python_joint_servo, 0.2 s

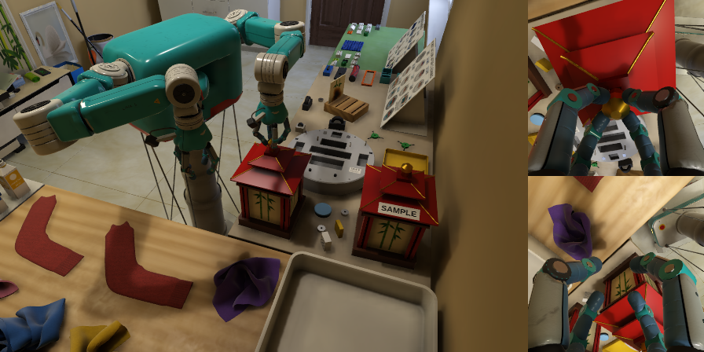R joints 83 74 -59 107 104 -101 -56, 432 -309 336, 0 0 -100, -32 95 0, 42, tips 0 -28 123, 28 0 123, 0 27 123, -27 0 123. L joints 103 9 -69 56 -84 96 -62, 472 -75 297, 0 0 -100, -65 -76 0, 22, tips 0 18 122, 17 0 122, 0 -18 122, -18 0 122. Torso joints 450. Base. Camera 967 -697 872, -49 57 -66, 78 63 -2
right.servo_j([1.456, 1.292, -1.024, 1.862, 1.813, -1.770, -0.974])
right.gripper.move(0.042)
right.move_thumb(0.000, -0.028, 0.123)
right.move_index(0.028, 0.000, 0.123)
right.move_middle(0.000, 0.027, 0.123)
right.move_ring(-0.027, 0.000, 0.123)
left.servo_j([1.796, 0.151, -1.204, 0.985, -1.471, 1.679, -1.081])
left.gripper.move(0.022)
left.move_thumb(0.000, 0.018, 0.122)
left.move_index(0.017, 0.000, 0.122)
left.move_middle(0.000, -0.018, 0.122)
left.move_ring(-0.018, 0.000, 0.122)
torso.move(0.450)
base.move(0.000, 0.000, 0.000)

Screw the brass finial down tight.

right.servo_j([1.456, 1.293, -1.024, 1.864, 1.813, -1.770, -0.972])
right.move_thumb(0.000, -0.027, 0.123)
right.move_ring(-0.028, 0.000, 0.123)
left.servo_j([1.793, 0.153, -1.197, 0.997, -1.482, 1.684, -1.587])
left.gripper.move(0.007)
left.move_thumb(0.000, 0.004, 0.115)
left.move_index(-0.004, 0.000, 0.110)
left.move_middle(0.000, 0.003, 0.110)
left.move_ring(0.004, 0.000, 0.110)
